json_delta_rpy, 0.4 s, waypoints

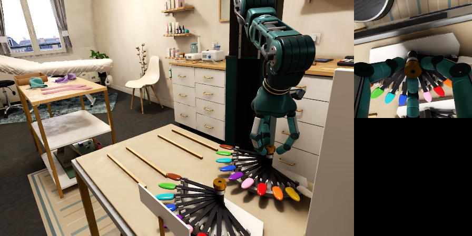R 410 266 92, 0 1 -100, 80 60 1, 29, tips 0 -23 152, 20 11 153, -20 12 153. Base. Camera 942 424 377, -71 -61 -35, -63 77 -6

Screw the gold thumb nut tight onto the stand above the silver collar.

{"arm": {"position": {"x": -0.8, "y": 1.0, "z": 0.5}, "rotation": {"roll": -0.4, "pitch": -0.4, "yaw": 52.9}, "thumb": {"thumb_x": 0.0, "thumb_y": -0.1, "thumb_z": 0.0}, "index": {"index_x": -0.1, "index_y": 0.4, "index_z": 0.0}, "middle": {"middle_x": 0.8, "middle_y": 0.0, "middle_z": 0.0}}}
